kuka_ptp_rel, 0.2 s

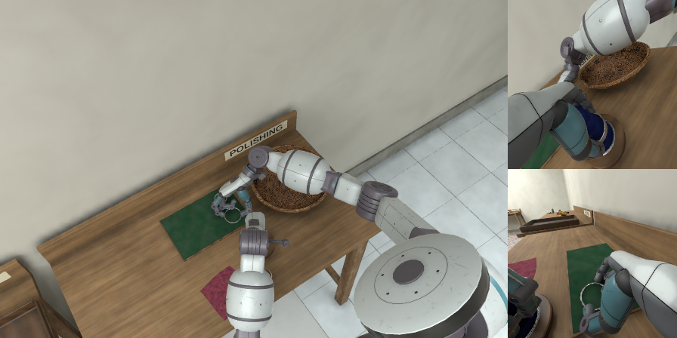R joints 72 23 -52 56 99 -70 -28, 789 -46 11, -46 35 -82, 61 79 0, 34, tips 25 21 136, 24 98 137, 9 54 93. L joints 42 13 -34 114 20 -83 12, 636 -48 69, 4 -5 -100, -85 52 -6, 62, tips 22 -15 153, 30 -98 155, 5 -99 154. Torso joints 504. Base. Camera -5 421 1619, 46 -34 -82, -63 -78 -4

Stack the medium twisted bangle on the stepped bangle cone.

R: PTP_REL {A1 0.01, A2 -0.05, A3 -0.04, A4 -0.05, A5 -0.04, A6 0.02, A7 0.03}
R: GRIP(18.9)
R: SET_thumb({thumb_x -0.5, thumb_y -1.7, thumb_z 2.7})
R: SET_index({index_x -0.2, index_y -0.3, index_z 1.9})
R: SET_middle({middle_x 0.0, middle_y -0.2, middle_z -3.9})
L: PTP_REL {A1 0.52, A2 -0.25, A3 -0.03, A4 -0.73, A5 0.54, A6 -1.23, A7 0.03}
L: GRIP(47.6)
